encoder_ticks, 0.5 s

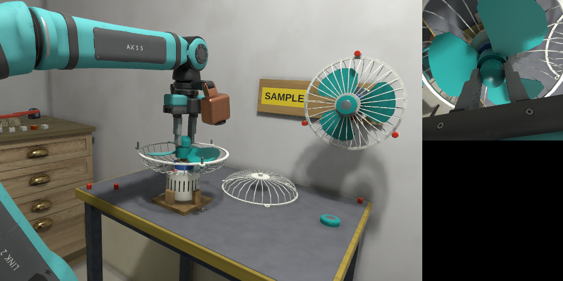R joints 0 -29 116 0 93 102, 356 -2 1030, 0 0 -100, 98 -22 0, 32. Camera -216 -491 1185, 80 56 -20, 58 -81 6
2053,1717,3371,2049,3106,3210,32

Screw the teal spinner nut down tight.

2053,1716,3372,2050,3104,3954,26
